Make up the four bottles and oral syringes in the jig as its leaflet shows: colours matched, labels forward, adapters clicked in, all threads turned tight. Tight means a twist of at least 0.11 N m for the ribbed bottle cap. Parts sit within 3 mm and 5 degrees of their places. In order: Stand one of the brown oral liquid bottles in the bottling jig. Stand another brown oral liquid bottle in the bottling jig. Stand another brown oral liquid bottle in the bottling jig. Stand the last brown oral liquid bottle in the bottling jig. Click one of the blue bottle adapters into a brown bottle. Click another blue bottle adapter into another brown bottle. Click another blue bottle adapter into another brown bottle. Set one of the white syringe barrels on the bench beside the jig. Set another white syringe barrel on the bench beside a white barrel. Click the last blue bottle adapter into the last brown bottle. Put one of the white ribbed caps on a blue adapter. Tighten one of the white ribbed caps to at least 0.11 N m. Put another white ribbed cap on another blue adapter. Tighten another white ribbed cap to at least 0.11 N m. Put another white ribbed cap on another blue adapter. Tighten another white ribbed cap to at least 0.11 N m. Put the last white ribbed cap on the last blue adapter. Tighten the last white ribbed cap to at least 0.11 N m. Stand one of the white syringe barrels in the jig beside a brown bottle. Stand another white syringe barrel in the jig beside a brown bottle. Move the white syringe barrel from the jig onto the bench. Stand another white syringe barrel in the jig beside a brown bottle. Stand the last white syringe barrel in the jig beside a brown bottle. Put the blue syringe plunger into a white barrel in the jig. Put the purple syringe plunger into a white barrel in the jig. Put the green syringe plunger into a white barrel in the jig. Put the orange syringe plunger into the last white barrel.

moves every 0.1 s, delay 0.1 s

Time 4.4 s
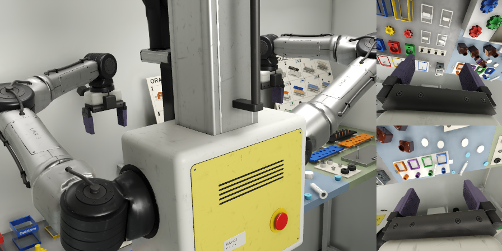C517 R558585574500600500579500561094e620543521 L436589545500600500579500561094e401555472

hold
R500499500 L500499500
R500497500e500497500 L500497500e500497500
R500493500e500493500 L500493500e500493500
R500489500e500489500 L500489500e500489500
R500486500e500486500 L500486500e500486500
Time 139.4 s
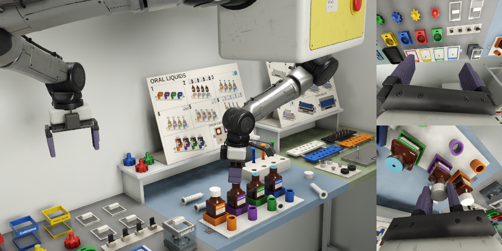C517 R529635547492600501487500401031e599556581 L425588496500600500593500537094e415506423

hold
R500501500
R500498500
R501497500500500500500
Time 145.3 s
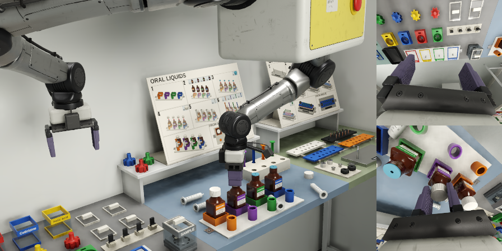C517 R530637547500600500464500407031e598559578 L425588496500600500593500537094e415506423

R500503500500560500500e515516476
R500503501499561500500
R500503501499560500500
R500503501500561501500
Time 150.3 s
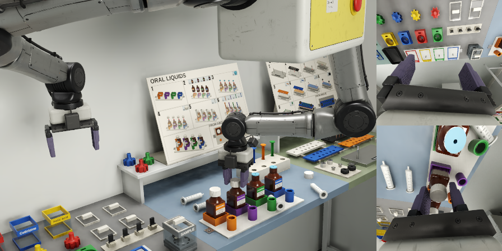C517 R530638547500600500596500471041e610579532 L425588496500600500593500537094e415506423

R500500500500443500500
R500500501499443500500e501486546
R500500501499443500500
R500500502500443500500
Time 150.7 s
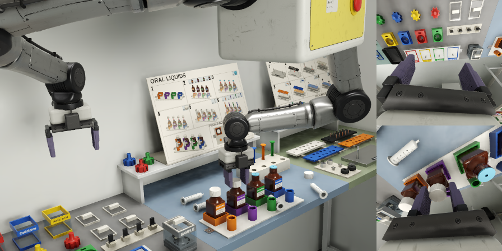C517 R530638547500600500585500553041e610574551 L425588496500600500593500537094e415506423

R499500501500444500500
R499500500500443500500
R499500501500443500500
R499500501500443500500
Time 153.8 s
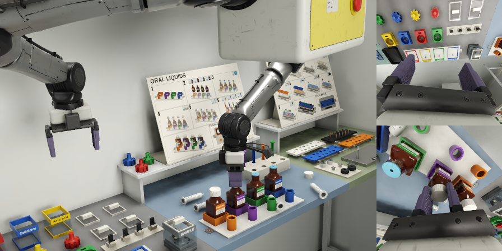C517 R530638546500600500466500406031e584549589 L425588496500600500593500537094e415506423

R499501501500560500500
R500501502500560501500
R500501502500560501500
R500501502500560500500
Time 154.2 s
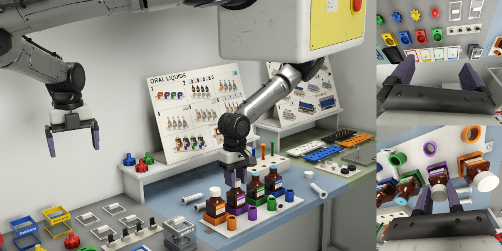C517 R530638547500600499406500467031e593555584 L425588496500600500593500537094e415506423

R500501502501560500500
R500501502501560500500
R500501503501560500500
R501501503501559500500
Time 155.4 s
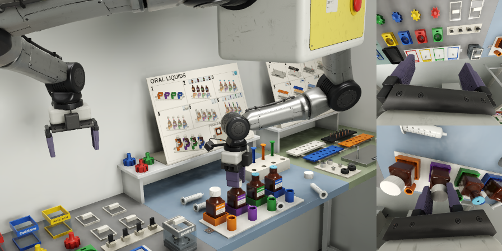C517 R530638547499600499568501573031e610574552 L425588496500600500593500537094e415506423

R501501499500559499500
R501501499500559499500
R500501499500560499500e495512454
R500501499500560500500
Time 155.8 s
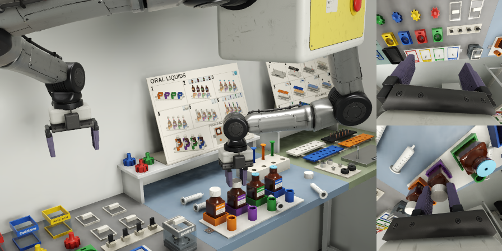C517 R530638547500600499600500494031e609579533 L425588496500600500593500537094e415506423

R499500499500559500500
R499500499500559499500
R498501500500559499500e477505452
R498501500500558500500
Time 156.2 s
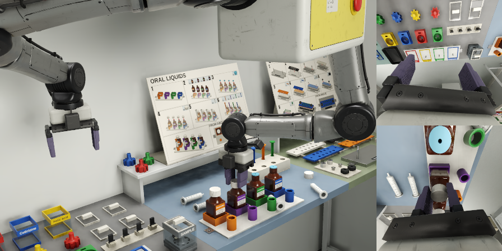C517 R530639547500600499559500419031e603582511 L425588496500600500593500537094e415506423

R499501500500548500500
R498501500500536500500e480500473
R498500500500522500500
hold
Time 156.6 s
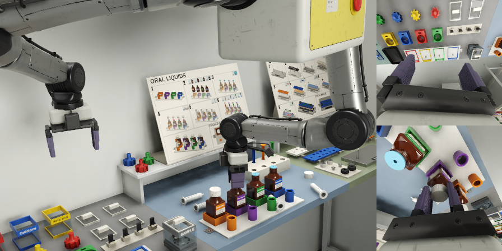C517 R530639546500600499501499400032e595583499 L425588496500600500593500537094e415506423

hold
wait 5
R498500501
hold
hold
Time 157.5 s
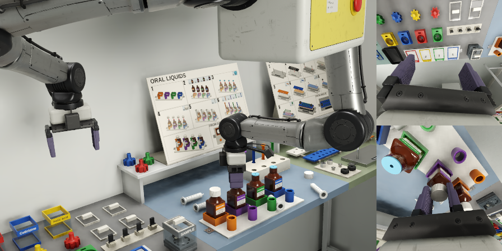C517 R530639546500600499498499400032e595583499 L425588496500600500593500537094e415506423

R499500501500501500514
hold
hold
hold
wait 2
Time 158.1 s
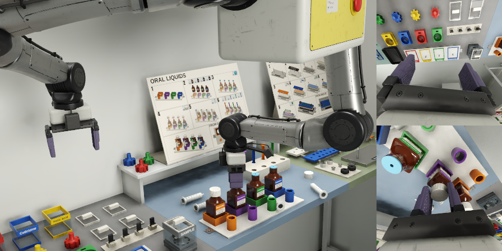C517 R530639547500600499498499400043e595583499 L425588496500600500593500537094e415506423

hold
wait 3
R501500499
hold
hold
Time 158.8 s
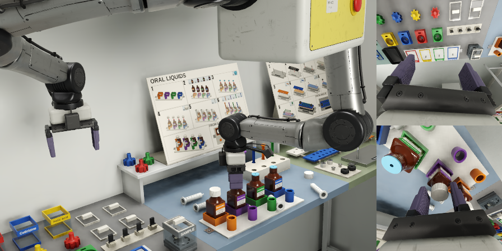C517 R530639546500600499497499400046e595583498 L425588496500600500593500537094e415506423

hold
R501485502500498500503
R504472506500492500500
R511477518501475500500e523500529
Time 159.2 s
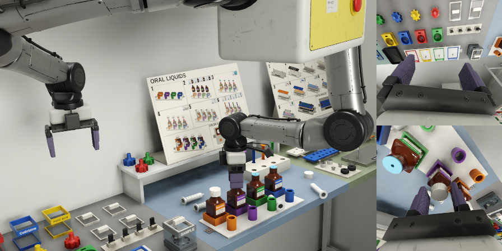C517 R530634547500600499500499400046e596583499 L425588496500600500593500537094e415506423

R519491529500459500500e536499551
R524499536500451500500e540494561
R523500536500449500500e539489562
R523500535500449500500
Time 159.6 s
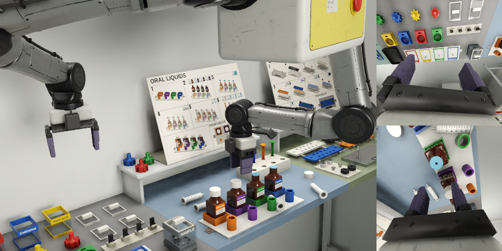C517 R537631559500600500556500417049e611580523 L425588496500600500593500537094e415506423

R523500536500449500500
R523500535500449500500
R522501534500449500500
R523504534500450500500
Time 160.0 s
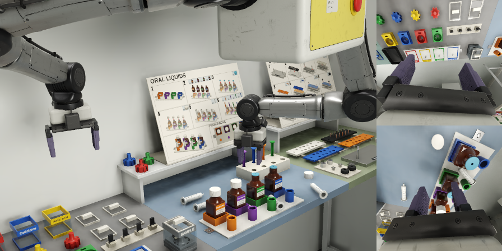C517 R547631574500600500598500479049e623570547 L425588496500600500593500537094e415506423

R521510533500454500500
R514525522499468500500
R507539511499483500500
R502542502500493500500
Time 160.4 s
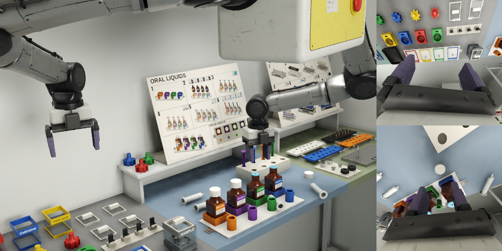C517 R554638587500600499594500535049e624564558 L426588496500600500593500537094e415506423

R500535500
R500520500
hold
R500500500
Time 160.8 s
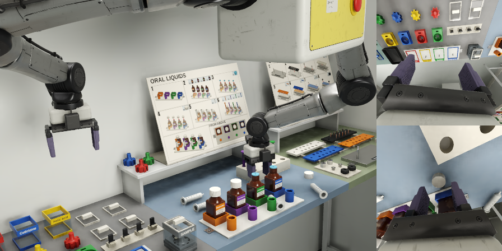C517 R554650587500600500592500538049e620567556 L425588496500600500593500537094e415506423

hold
R500502500
R500511500
R499520501
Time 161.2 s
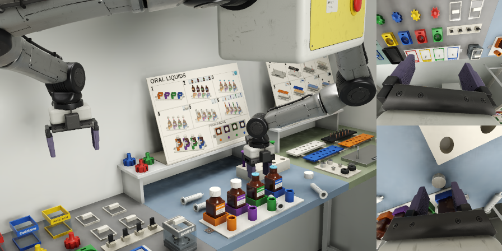C517 R554651587500600500592500538049e619568556 L425588496500600500593500537094e415506423

R498525500
R499523500
R500514500
hold
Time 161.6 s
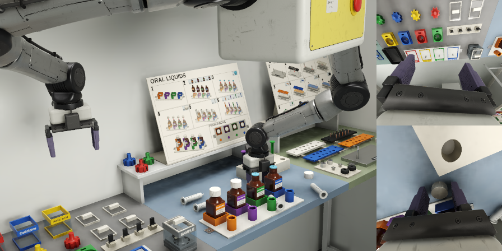C517 R554661587500600500592500538049e614571554 L425588496500600500593500537094e415506423

hold
R500499500500500501460
R500500500500500501460
R500500500500500500460
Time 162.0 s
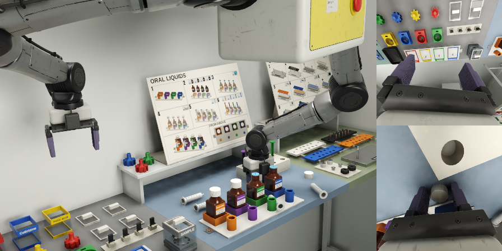C517 R554661587500600500592500538049e614571554 L425588496500600500593500537094e415506423

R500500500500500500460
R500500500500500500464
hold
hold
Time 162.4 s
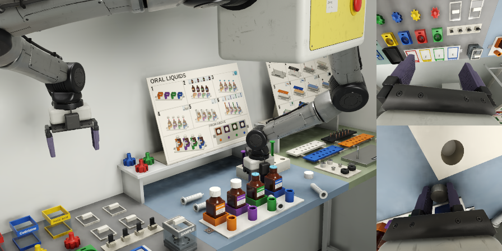C517 R554661587500600500592500538032e614571554 L425588496500600500593500537094e415506423

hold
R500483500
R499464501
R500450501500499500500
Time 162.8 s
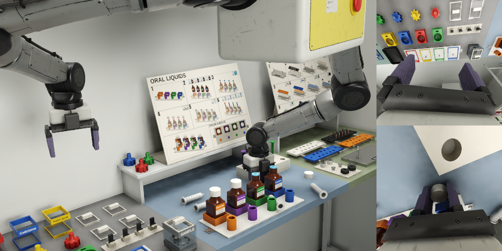C517 R554654587500600500592500538032e618569555 L425588496500600500593500537094e415506423

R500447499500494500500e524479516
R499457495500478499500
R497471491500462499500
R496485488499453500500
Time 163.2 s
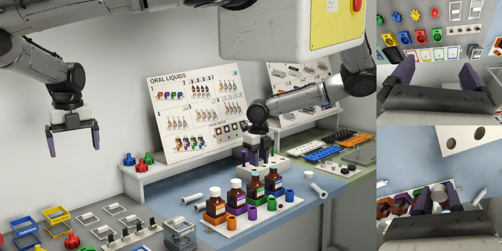C517 R553636585500600501577499564032e626560563 L425588496500600500593500537094e415506423

R497494487499450500500
R497497488500450500500
R496497488500450500500
R496497488500450500500
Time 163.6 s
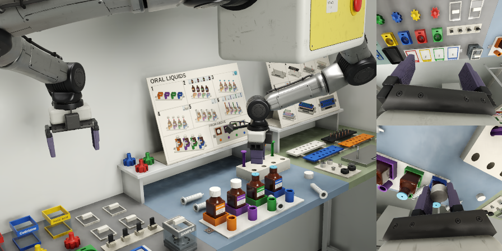C517 R552634580500600500522500598032e626555570 L425588496500600500593500537094e415506423

R497497488500450500500
R497498488500450500500
R496498488500450500500
R496497488500450500500
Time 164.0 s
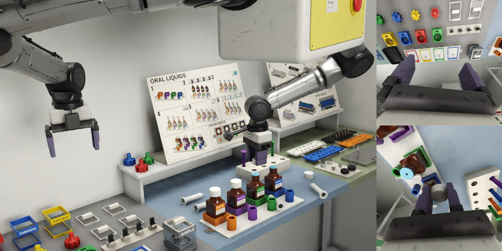C517 R551633575500600500450500587032e624550576 L425588496500600500593500537094e415506423

R496497488500450500500
R496497488499450500500
R496497488499450500500
R497497488500450500500
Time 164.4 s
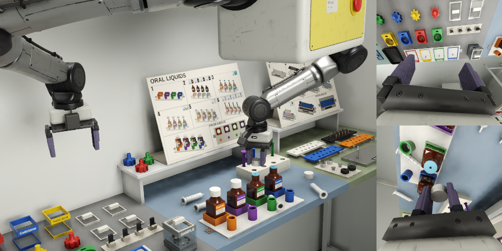C517 R549632569500600500402500521032e620546582 L425588496500600500593500537094e415506423

R497497488500450500500
R496498488500450500500
R496498489500450500500
R496497488500450501500
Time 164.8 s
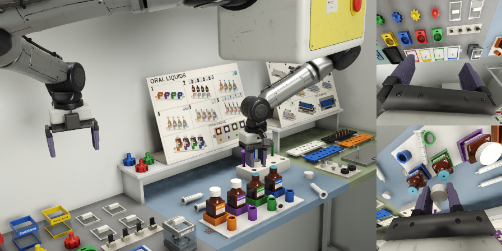C517 R548631564500600500414500449032e616545586 L425588496500600500593500537094e415506423

R497498488500452501500
R497504490500460500500
R497510493500471500500
R499509496500484500500
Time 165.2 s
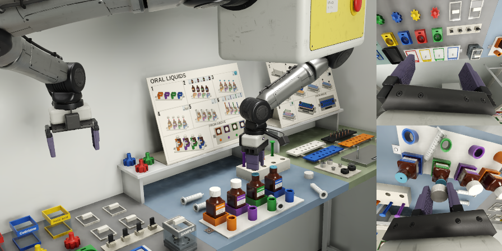C517 R546632560500600500457500410032e611545588 L425588496500600500593500537094e415506423

hold
R500500500
hold
R500500500500500500500
R500503500
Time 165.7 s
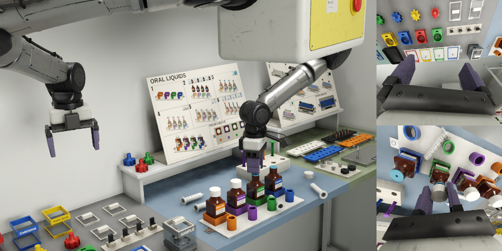C517 R546633560500600500461500408032e611545587 L425588496500600500593500537094e415506423

R500506500
R500506500
R500505500
R501505500
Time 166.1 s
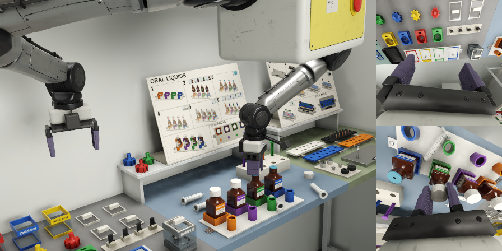C517 R546635560500600500461500408032e610546587 L425588496500600500593500537094e415506423

R501505500
R501506500
hold
hold
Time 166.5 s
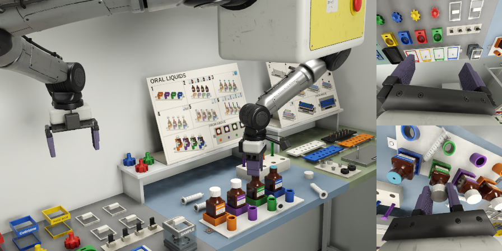C517 R546635560500600499461499408032e610546587 L425588496500600500593500537094e415506423

R501501500
R501498500
R501497500
R500499500
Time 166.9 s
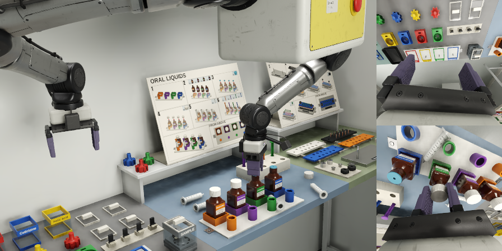C517 R547635559500600500461500408032e611546587 L425588496500600500593500537094e415506423

hold
R500503499
R500505500
R500505500
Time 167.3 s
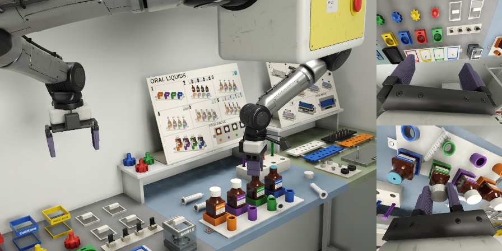C517 R547635559500600500461500408032e610546587 L425588496500600500593500537094e415506423

R500503500
hold
hold
hold
R500503500
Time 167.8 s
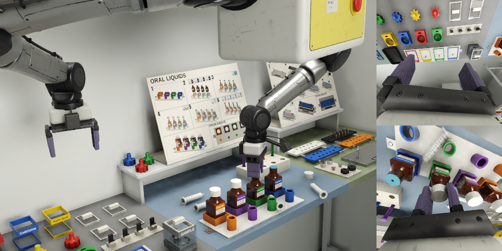C517 R547637559500600500461500408032e610546586 L425588496500600500593500537094e415506423

R500505500500504500500
R500504500500524500500
R500502500500546500500
R499502500500558500500
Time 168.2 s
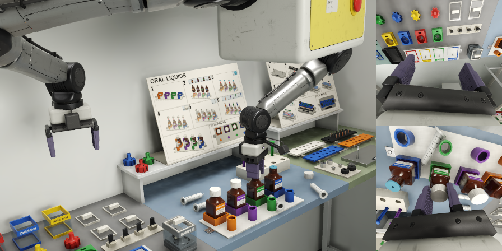C517 R547637560500600500441500419032e611548585 L425588496500600500593500537094e415506423

R499502500499560500500
R499502501499561500500
R499502501500560501500e512514479
R500503500500560501500
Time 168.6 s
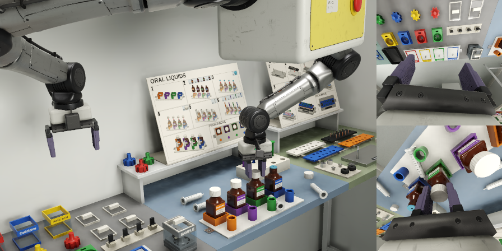C517 R547638560501600500400501505032e616554577 L425588496500600500593500537094e415506423

R500503501500560501500
R499502501500561500500
R499503501500561500500
R500503501501561501500
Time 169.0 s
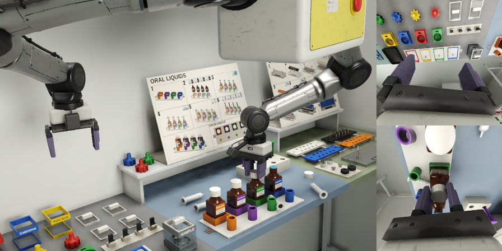C517 R547638560501600499440501580032e621559568 L425588496500600500593500537094e415506423

R500502501501561501500
R500502502500560500500
R500502502500561500500
R500502501501561500500e502519457
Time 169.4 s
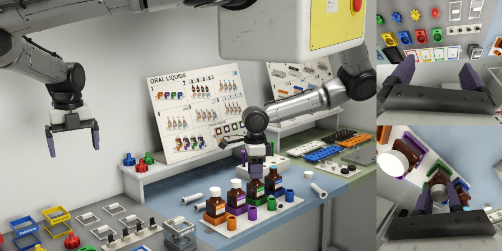C517 R547638560501600499524501597032e624566555 L425588496500600500593500537094e415506423

R500502501501560500500
R501502501501560500500
R501502501501560500500
R501502500501561500500
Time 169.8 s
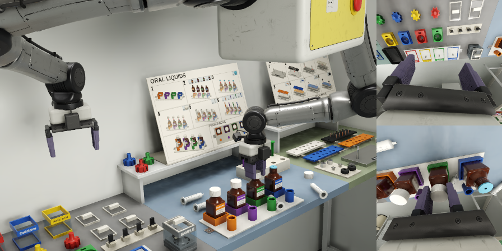C517 R547638560500600499590500543032e622574535 L425588496500600500593500537094e415506423

R501502500501561500500
R501502500500561500500
R500502500500560500500
R500502500500560499500
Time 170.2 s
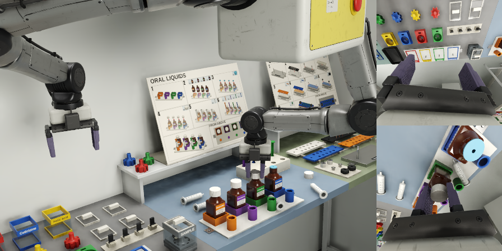C517 R547638560500600499591500458032e613580513 L425588496500600500593500537094e415506423

R500502500500560500500e462507456
R500502500500561500500
R500502500500561500500
R500502500500560499500e455498468
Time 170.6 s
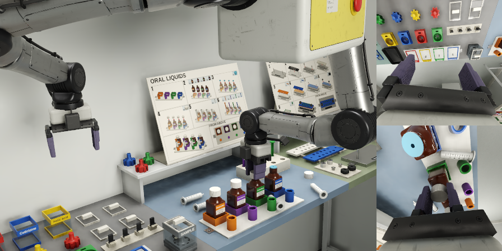C517 R547638560500600500524500403032e596582495 L425588496500600500593500537094e415506423

R500502499500559500500e475498484
R499502500500556500500e492500495
R500502500500549500500e497500499
R499502500500531500500
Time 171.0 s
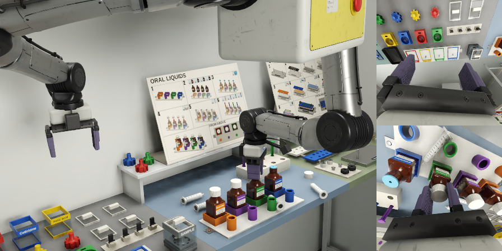C517 R547638559500600500447500415032e589581490 L425588496500600500593500537094e415506423

Re499500500
hold
hold
R499500500
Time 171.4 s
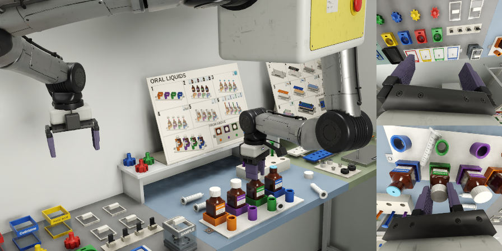C517 R547638559500600500439500421032e589581490 L425588496500600500593500537094e415506423

hold
hold
hold
R500500500500500500510
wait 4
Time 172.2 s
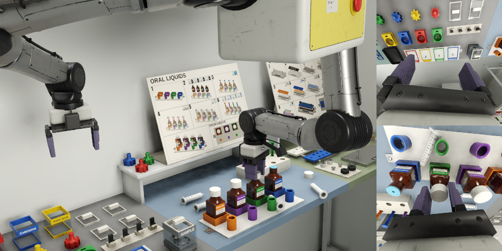C517 R547638559500600500439500421042e589581490 L425588496500600500593500537094e415506423

R500500500
R500500500500499500500
R500500500500481500500
R500500500500459500500e534502522
R502500501500446500500
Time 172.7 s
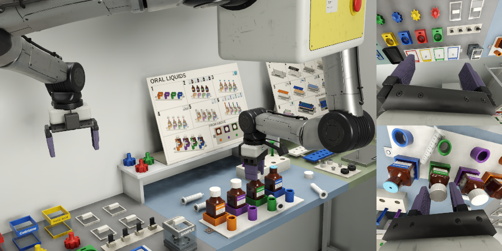C517 R546638559500600500455500410042e591581492 L425588496500600500593500537094e415506423

R501500501500443500500e544498538
R500500500500442501500
R501500500499443500500
R501500500499443500500e533492546
